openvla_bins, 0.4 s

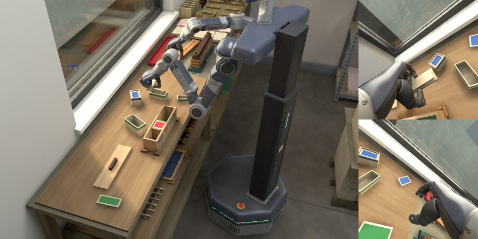R -25 -374 2193, 2 77 64, -94 -20 28, 56, tips 15 11 125, 23 82 125, 7 83 125, -10 41 66, -22 39 60. L -149 -166 1951, 1 77 64, 98 11 -15, 20, tips 17 -22 106, 17 -70 107, 6 -45 64, -10 -41 58, -22 -41 52. Base. Camera 2117, -2 -77 -64

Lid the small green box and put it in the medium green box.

119 133 115 85 141 138 150 128 128 128 128 128 128 128 128 128 128 128 128 128 128 128 135 126 129 132 151 145 12 128 128 128 128 128 128 128 128 128 128 128 128 128 128 128 128 128 128
